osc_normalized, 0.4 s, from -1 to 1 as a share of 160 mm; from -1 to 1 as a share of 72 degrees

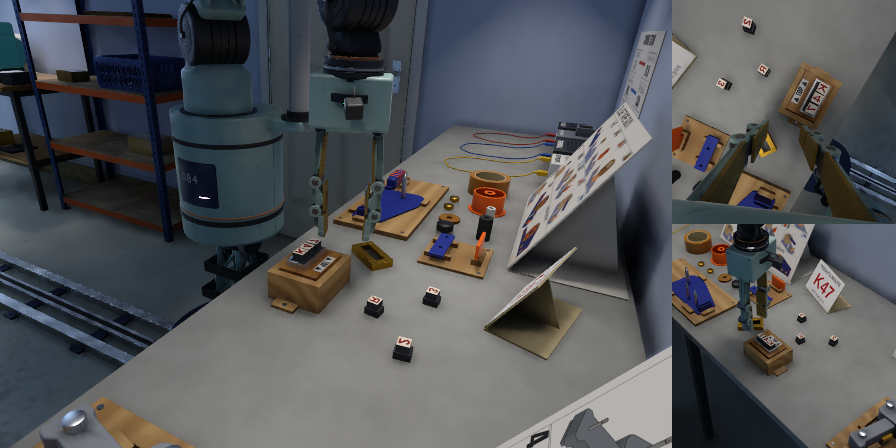R 317 504 914, 1 -1 -100, 32 -95 1, 62. Camera 934 782 1217, -82 -39 -41, -45 89 4

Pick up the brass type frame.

[-0.286, 0.135, -0.122, 0.002, 0.000, 0.230, 0.30]
